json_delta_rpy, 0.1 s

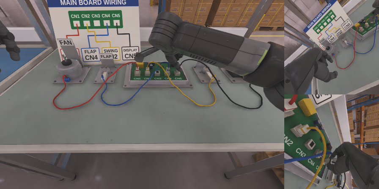R 688 -154 63, 3 -56 -83, 100 0 3, 5, tips 15 33 124, 16 60 125, 7 45 62, -10 43 56, -22 42 51. L 468 275 213, 0 0 -100, -100 0 0, 19, tips 15 -23 124, 15 -71 125, 6 -43 74, -10 -41 66, -22 -39 60. Base. Head 0 25. Camera 269 2 324, 69 0 -72, 0 -100 0

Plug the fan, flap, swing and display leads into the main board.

{"right": {"position": {"x": 0.0, "y": 0.2, "z": -0.3}, "rotation": {"roll": 3.6, "pitch": 0.0, "yaw": 0.0}, "grip": 0.00}, "left": {"position": {"x": 0.1, "y": -0.3, "z": 0.0}}}
